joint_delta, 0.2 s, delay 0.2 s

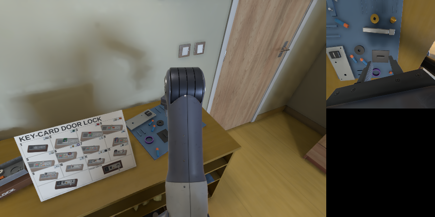R joints 32 47 65 0 69 38, 523 -285 145, -1 1 -100, -94 -34 1, 48. Torso joints 478. Base. Camera 12 105 734, 64 -43 -64, -55 -83 0

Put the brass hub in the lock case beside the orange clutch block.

R559628337501529421500 B500500500
